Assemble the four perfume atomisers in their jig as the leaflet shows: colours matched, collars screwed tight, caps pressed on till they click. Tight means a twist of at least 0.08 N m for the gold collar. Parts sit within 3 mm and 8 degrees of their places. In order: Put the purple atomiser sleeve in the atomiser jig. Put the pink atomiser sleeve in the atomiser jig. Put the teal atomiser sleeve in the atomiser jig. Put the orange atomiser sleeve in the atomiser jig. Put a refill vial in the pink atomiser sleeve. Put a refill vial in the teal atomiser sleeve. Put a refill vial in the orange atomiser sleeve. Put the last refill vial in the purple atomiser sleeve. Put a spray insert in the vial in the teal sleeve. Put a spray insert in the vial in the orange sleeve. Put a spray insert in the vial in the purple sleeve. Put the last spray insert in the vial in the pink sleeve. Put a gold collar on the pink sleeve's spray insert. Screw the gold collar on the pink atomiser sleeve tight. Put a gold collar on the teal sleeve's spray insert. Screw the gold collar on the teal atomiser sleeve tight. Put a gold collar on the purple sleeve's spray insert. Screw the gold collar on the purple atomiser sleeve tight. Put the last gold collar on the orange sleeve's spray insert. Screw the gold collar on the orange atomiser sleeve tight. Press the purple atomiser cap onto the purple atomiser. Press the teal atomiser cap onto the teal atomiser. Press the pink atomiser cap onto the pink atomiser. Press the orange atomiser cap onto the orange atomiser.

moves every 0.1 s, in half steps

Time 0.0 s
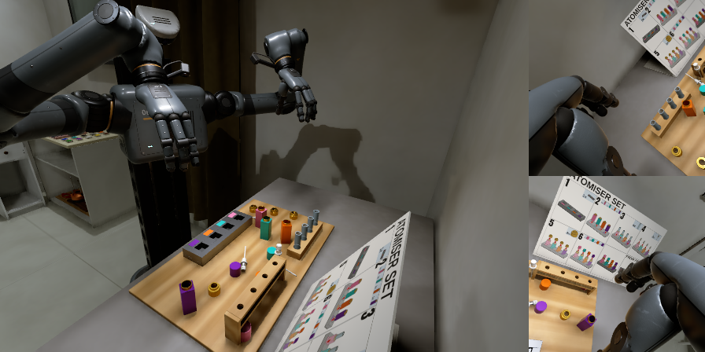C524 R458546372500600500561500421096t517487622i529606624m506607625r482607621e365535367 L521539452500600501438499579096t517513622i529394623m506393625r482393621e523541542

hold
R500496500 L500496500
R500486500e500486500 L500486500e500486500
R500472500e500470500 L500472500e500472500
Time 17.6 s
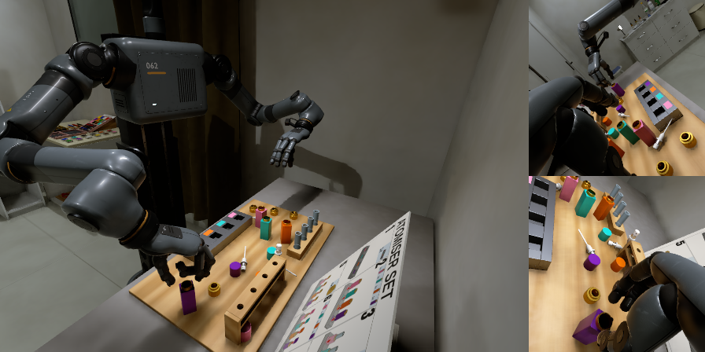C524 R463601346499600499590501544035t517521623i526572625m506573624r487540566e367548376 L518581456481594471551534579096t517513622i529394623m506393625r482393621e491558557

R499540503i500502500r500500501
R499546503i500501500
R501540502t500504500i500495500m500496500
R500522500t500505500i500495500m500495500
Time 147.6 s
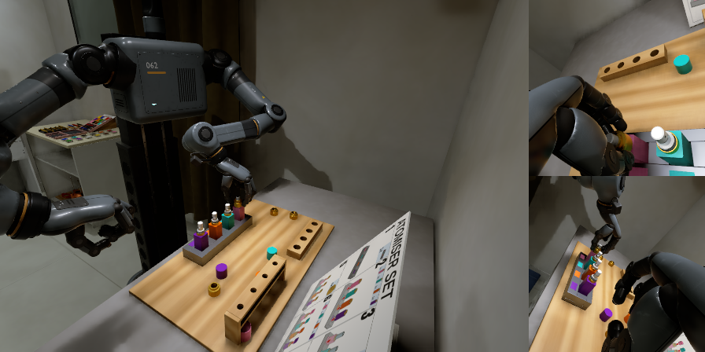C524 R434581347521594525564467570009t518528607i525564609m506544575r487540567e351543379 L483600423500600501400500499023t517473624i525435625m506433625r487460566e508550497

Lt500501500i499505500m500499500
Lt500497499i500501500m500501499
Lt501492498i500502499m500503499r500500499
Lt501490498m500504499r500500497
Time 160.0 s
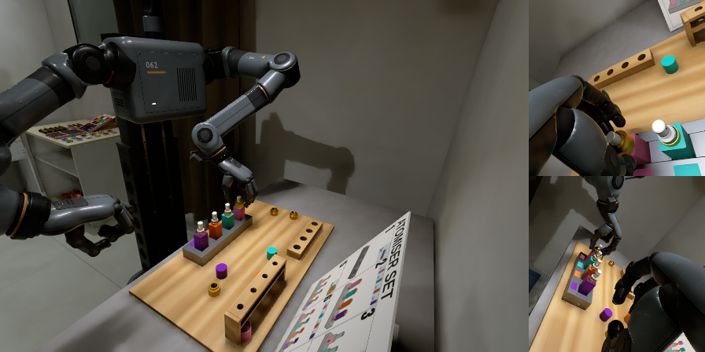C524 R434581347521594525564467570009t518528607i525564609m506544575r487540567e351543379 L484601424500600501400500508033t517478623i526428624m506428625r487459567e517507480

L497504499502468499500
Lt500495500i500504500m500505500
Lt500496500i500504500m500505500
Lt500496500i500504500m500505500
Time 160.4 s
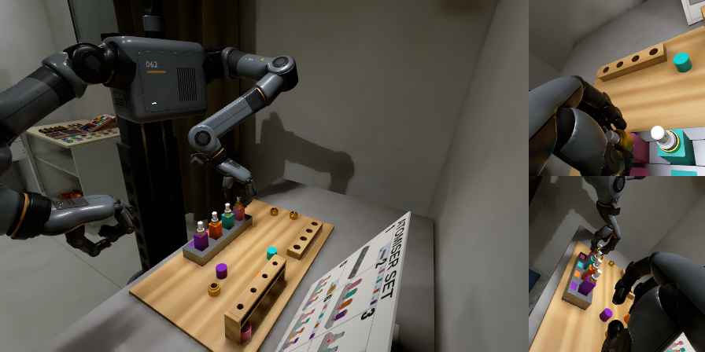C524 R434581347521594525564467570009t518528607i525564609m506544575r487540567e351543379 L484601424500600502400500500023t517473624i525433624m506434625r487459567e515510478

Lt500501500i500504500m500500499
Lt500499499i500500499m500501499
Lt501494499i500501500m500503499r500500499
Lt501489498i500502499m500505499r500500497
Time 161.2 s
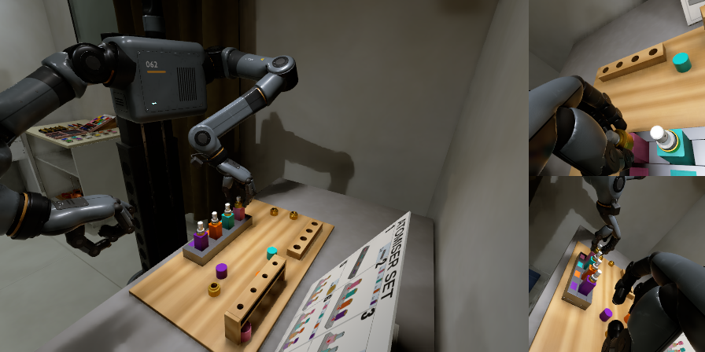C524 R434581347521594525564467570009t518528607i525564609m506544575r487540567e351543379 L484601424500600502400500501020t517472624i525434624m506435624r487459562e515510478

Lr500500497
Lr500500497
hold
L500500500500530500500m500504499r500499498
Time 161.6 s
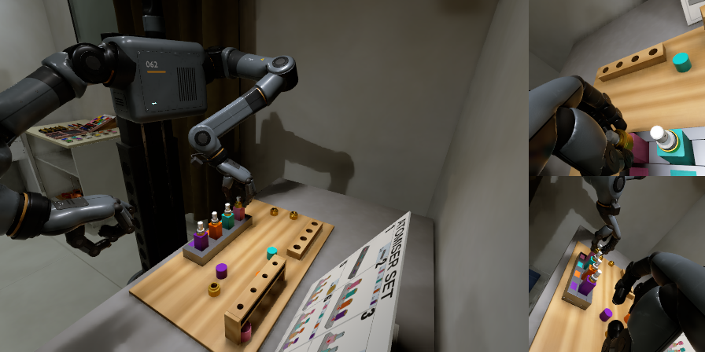C524 R434581347521594525564467570009t518528607i525564609m506544575r487540567e351543379 L484601424500600502400500501021t517472623i525434624m506435624r487459559e515510478

L500500500500574500500t500494499i500503500e519458526
L501500502500602500500r500499499
L502500504500610500500e530444559
L502500504499612503500i500502499m500503499e526442565
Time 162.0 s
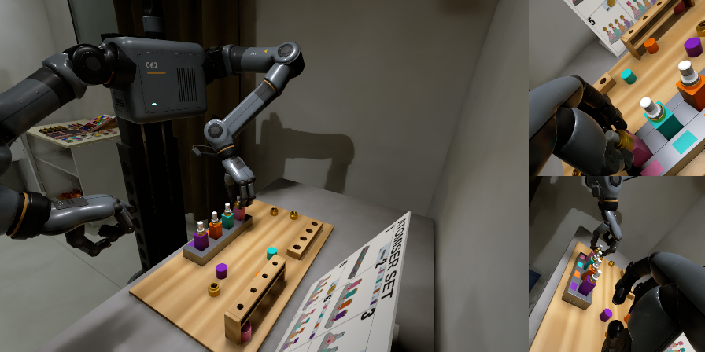C524 R434581347521594525564467570009t518528607i525564609m506544575r487540567e351543379 L484601424500600501430499571021t517472624i525435625m506435625r487458557e520500486

L499502503501610502500e526462573
L500500500501610502500r500500501
L501500502499612503500t500494499
L501500502499612503500
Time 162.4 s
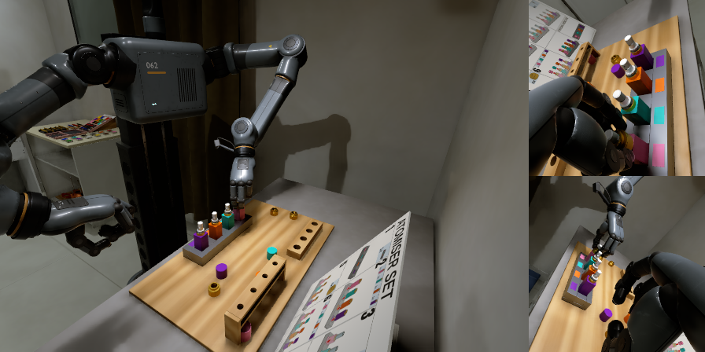C524 R434581347521594525564467570009t518528607i525564609m506544575r487540567e351543379 L483601424500600501505499600021t518472624i525434624m506436624r487458558e524493499

L503500501498612501500t499495499r500500501
L502502499501612502500m500502500
L502500499501612502500e495518471
L502500499501612502500
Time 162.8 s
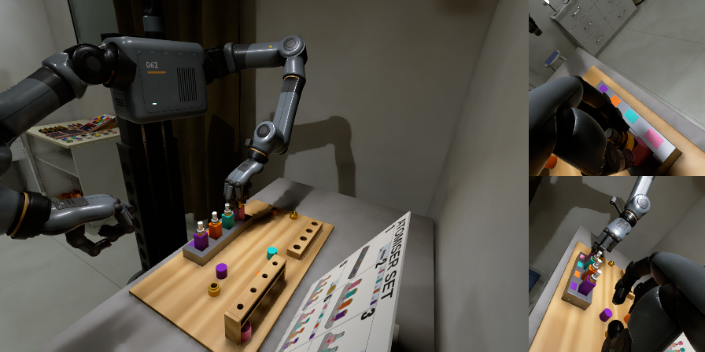C524 R434581347521594525564467570009t518528607i525564609m506544575r487540567e351543379 L484601423500600500578500562021t517472624i525433624m506436625r487458559e524494499

L502500499501612502500
L499500498501598502500
L499500498503580501500
L499500498502568499500
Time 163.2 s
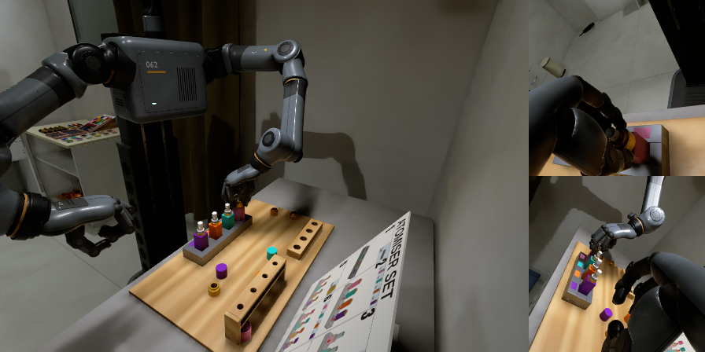C524 R434582347521594525564467570009t518528607i525564609m506544575r487540567e351543379 L484602423499600500600501504020t517472624i525433625m506437625r487458559e520498486

L499498498500564500500
L500498500500564500500
L500500500502564499500
L500500500502564499500i500504499m500499500
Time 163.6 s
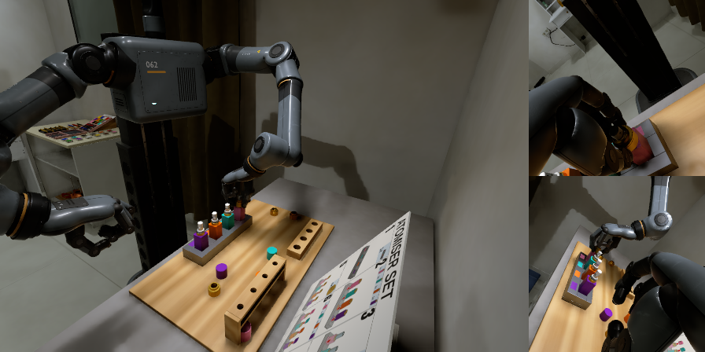C524 R434582347521594525564467570009t518528607i525564609m506544575r487540567e351543379 L483601423499600500587501451019t516471624i525432625m506439624r487458559e514501475

L501500502502564499500t500496499r500500501
L501500502500546500500t500497499m500499500
L500500500500520500500t500498499
L500500500r500501501
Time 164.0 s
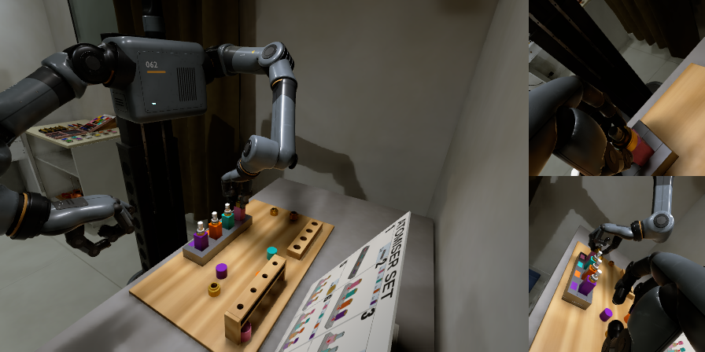C524 R434581347521594525564467570009t518528607i525564609m506544575r487540567e351543379 L483601423499600501570501429020t516472623i525433625m506437624r487458560e509502469

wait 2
Lt501493499i500505499m500502499
Lt501489498i499507499m500504499r500499498
L500500500500508500500
L500500500500522500500t501492498r500499497
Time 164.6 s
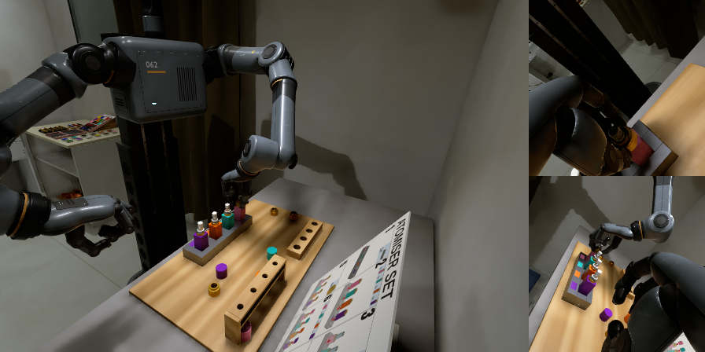C524 R434581347521594525564467570009t518528607i525564609m506544575r487540567e351543379 L484601423499600501569501428018t516471623i525433625m506440623r487458559e509502469

L500500500499530498500t501494499m500500499r500499498
L500500500499532498500t501492498i499508498
L501500502500524500500t501491498m500501500
Lt501489497i499509498m500502500r500500499
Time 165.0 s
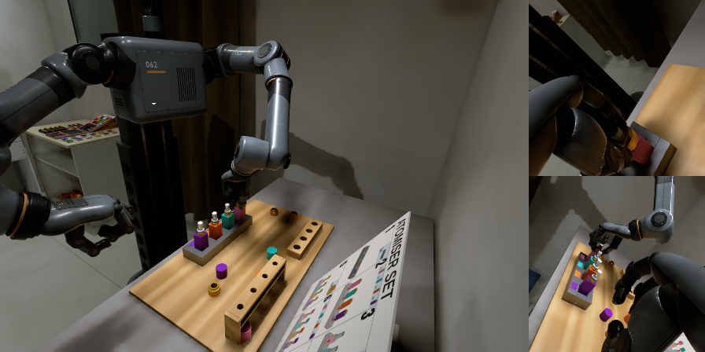C524 R434581347521594525564467570009t518528607i525564609m506544575r487540567e351543379 L483601423499600500552501415018t517471623i525433625m506440623r486457557e506501466

L500500500t501487496i499510497m500503499
Lt501486496i499511497m500503499
hold
Lt501494499i500505499m500501500
Lt500501500i500499500m500499500
Lt500501500m500498500
Lt500501500i500498500m500498500
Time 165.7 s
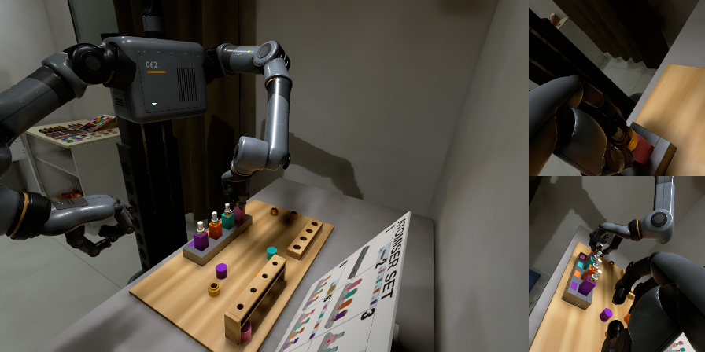C524 R434581347521594525564467570009t518528607i525564609m506544575r487540567e351543379 L483601423499600501552501414020t517472624i525431625m506441623r486457556e505501466

Lt500502500i500498500m500497500
Lt500503500i500497500m500496500
Lt500507500i501495500m500490501r500501504
Li500497500m500490501r500501505
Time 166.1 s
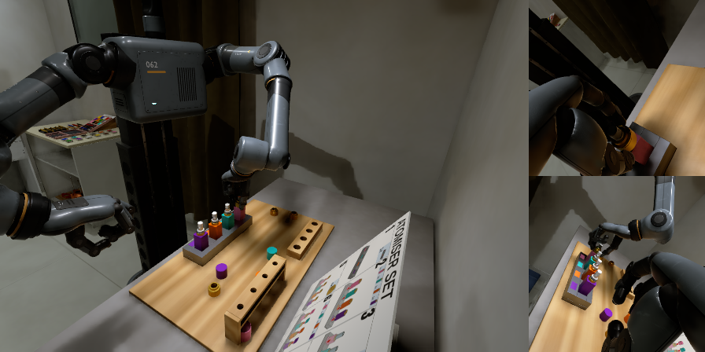C524 R434581347521594525564467570009t518528607i525564609m506544575r487540567e351543379 L483601423499600501552501414025t517474624i526429625m506437623r486458556e505501466

Li500499500m500493501r500500506
Lt500501500m500497501r500501505
Lr500501505
hold
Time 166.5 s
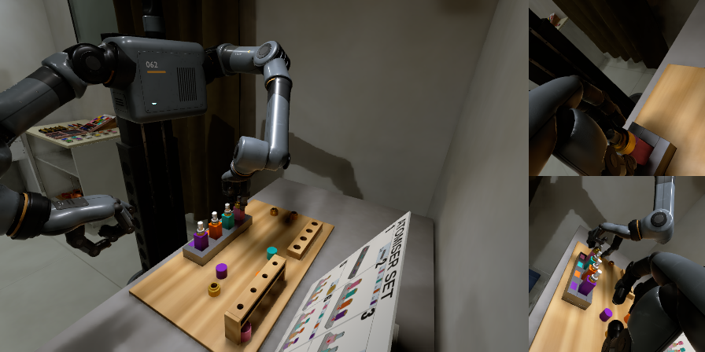C524 R434581347521594525564467570009t518528607i525564609m506544575r487540567e351543379 L483601423499600501552501414035t517479624i526427625m506428625r487459565e505501466

hold
hold
L500486500
L500466500
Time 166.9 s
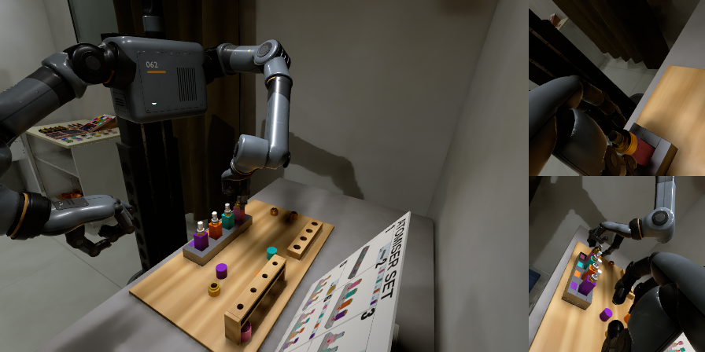C524 R434581347521594525564467570009t518528607i525564609m506544575r487540567e351543379 L483599423499600501552501414035t517479624i526427625m506428625r487459566e506500466

L501452502500496500500
L502446504500488500500
L511454508500468500500t500501500i500499500m500498500e521466530
L518470513500444500500e532472546
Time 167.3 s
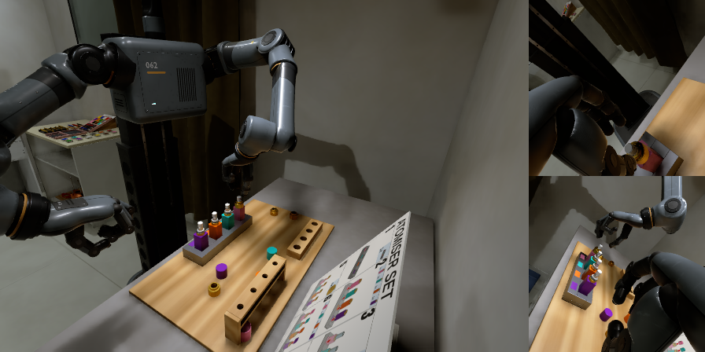C524 R434582347521594525564467570009t518528607i525564609m506544575r487540567e351543379 L485589424500600500566500425036t517479624i526426625m506427625r487459566e509493470

L522486515500428500500m500499500
L526496518501420502500
L527506520501418502500
L526510518500418500500
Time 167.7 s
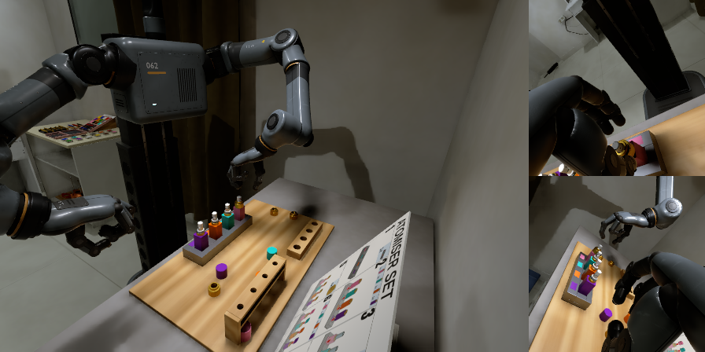C524 R434581347521594525564467570009t518528607i525564609m506544575r487540567e351543379 L490589427500600501597501476037t517480624i526426625m506426625r487459566e518490485

L523512517498416501500
L525514516498418501500e526492581
L526516518498418501500e519492576
L524520519500418500500
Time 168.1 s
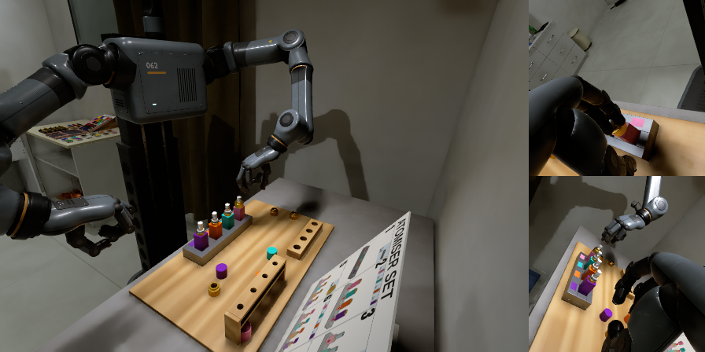C524 R434581347521594525564467570009t518528607i525564609m506544575r487540567e351543379 L496592431499600501592500539037t517480624i526426625m506426625r487459566e524489501

L524522519500418500500
L526522518497418499500
L526522518497416499500
L524524519500418500500
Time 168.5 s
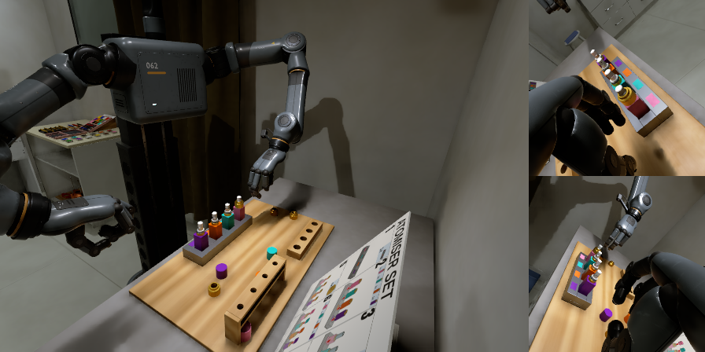C524 R434581347521594525564467570009t518528607i525564609m506544575r487540567e351543379 L501597435499600501551500586037t517480624i526426625m506426625r487459566e526490516

L523526517500418500500
L525528516499418498500
L526530518499416498500
L523530517499418498500
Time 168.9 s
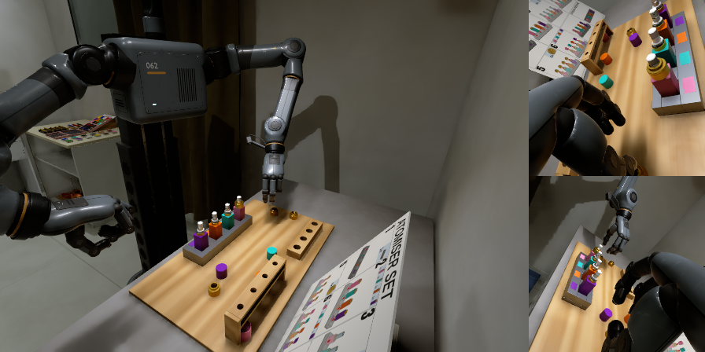C524 R434581347521594525564467570009t518528607i525564609m506544575r487540567e351543379 L507603439498600501490499599037t517480624i526426625m506426625r487459566e526494524

L523532517499420498500e503554519
L523534517501424497500e504556507
L517532514501438497500e504544491
L511528508499458498500e504530482
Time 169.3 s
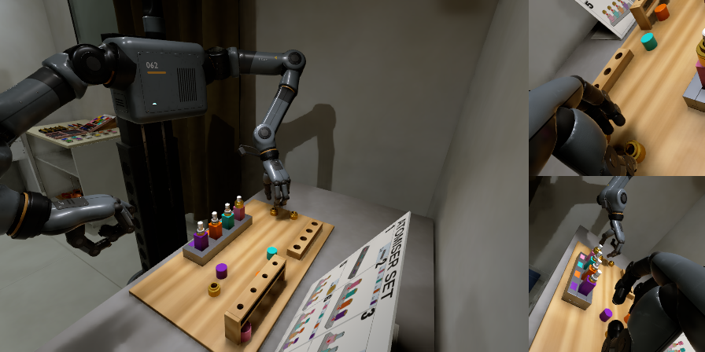C524 R434581347521594525564467570009t518528607i525564609m506544575r487540567e351543379 L511610443499600501442499581037t517480624i526426625m506426625r487459566e527504526

L505518502499478498500e503520485
Le502512495
L500500500500498500500
hold
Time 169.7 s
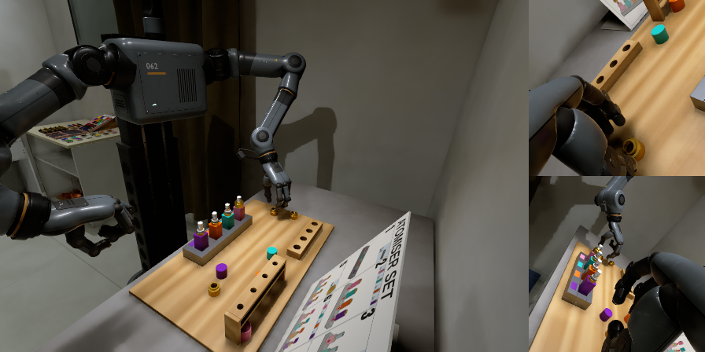C524 R434581347521594525564467570009t518528607i525564609m506544575r487540567e351544379 L512611443499600501436499577037t517480624i526426625m506426625r487459566e527506525

hold
L499500498e499514510
Le495530525
Le491542539
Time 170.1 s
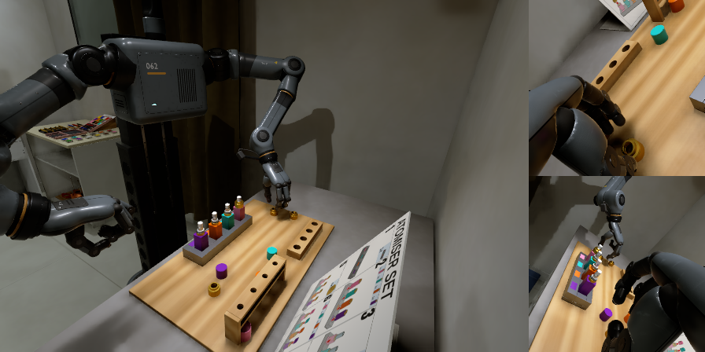C524 R434581347521594525564467570009t518528607i525564609m506544575r487540567e351543379 L512611442499600501437499577037t517480624i526426625m506426625r487459566e527509527

L501500502e488548541
Le487546539
Le485544535
Le482546535
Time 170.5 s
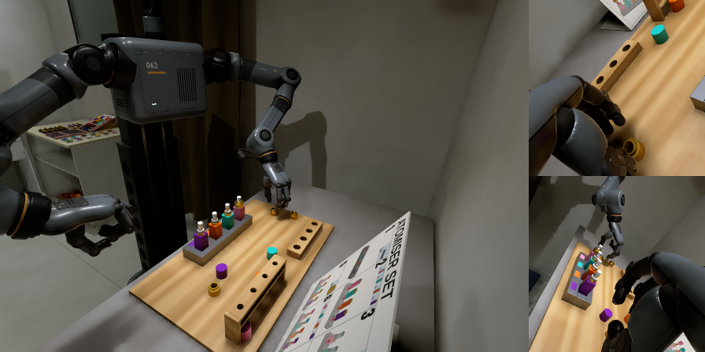C524 R434581347521594525564467570009t518528607i525564609m506544575r487540567e351543379 L512611443499600501437498577037t517480624i526426625m506426625r487459566e524519536

Le480548534
Le476552531
L501500502e473552530
Le471550527
